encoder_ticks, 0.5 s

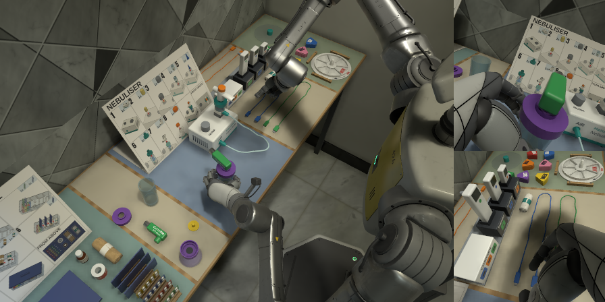R joints 99 73 -124 122 -123 64 24, 528 -368 983, 62 19 -76, -26 -86 -43, 17, tips 16 27 122, 17 74 123, 7 46 80, -11 43 71. L joints 20 37 -57 123 -4 -47 113, 528 2 954, 13 -81 -58, -99 -16 0, 46, tips 13 -19 134, 26 -81 135, 7 -81 135, -11 -44 66. Torso joints 802. Base. Camera 331 572 1915, 19 -56 -81, -94 -35 2
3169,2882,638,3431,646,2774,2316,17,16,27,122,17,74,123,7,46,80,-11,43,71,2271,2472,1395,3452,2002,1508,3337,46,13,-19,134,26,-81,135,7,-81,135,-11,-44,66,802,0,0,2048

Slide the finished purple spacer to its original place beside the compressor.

3171,2883,638,3431,646,2774,2315,18,16,27,122,17,74,123,7,47,80,-11,43,71,2314,2333,1350,3389,1949,1434,3345,31,14,-37,131,25,-69,134,6,-73,133,-11,-46,60,802,0,0,2048
